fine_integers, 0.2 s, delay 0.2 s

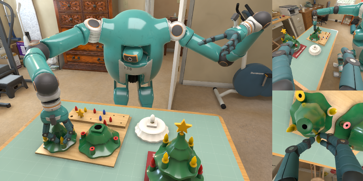R 599 -321 63, 1 1 -100, -19 98 1, 12, tips 0 -15 145, 12 14 147, -12 13 147. L 428 290 365, 19 -89 -40, -98 -19 -4, 126, tips 0 75 145, 12 -74 147, -12 -74 147. Base. Camera 1129 -82 553, -87 8 -48, 8 100 1
59906,-32120,6317,-2956,31153,146,1196,0,-1539,14543,1151,1385,14708,-1152,1350,14669,42828,28998,36470,16671,-14164,11248,12610,0,7515,14544,1151,-7409,14653,-1151,-7409,14653,0,0,0

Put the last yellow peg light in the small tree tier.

59904,-32116,6921,-2956,31152,145,1907,0,-1848,14544,1151,1849,14709,-1151,1815,14668,42826,28999,36473,16671,-14165,11249,12610,0,7516,14543,1152,-7410,14652,-1151,-7410,14652,-1,1,0
